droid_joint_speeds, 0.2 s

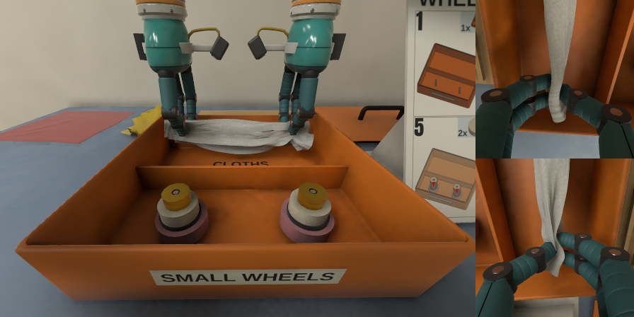R joints 93 46 -79 91 92 -83 64, 491 -98 84, 3 0 -100, 100 1 3, 0, tips 0 -6 144, 12 10 146, -12 10 146. L joints 89 44 -73 91 -92 88 -114, 490 96 83, 2 1 -100, -100 -1 -2, 1, tips 0 9 143, 12 -8 145, -12 -9 145. Torso joints 482. Base. Head 0 32. Camera 198 0 199, 85 0 -53, 0 -100 0

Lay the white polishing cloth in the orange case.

[-0.10, -0.03, -0.04, 0.00, -0.10, 0.09, 0.01, 1.00, 0.000, 0.000, 0.000, 0.000, 0.000, 0.000, 0.000, 0.000, 0.000, -0.09, -0.05, -0.05, -0.01, -0.09, -0.09, 0.02, 1.00, 0.000, 0.000, 0.000, 0.000, 0.000, 0.000, 0.000, 0.000, 0.000, 0.000, 0.000, 0.000, 0.00, 0.00, 0.00]
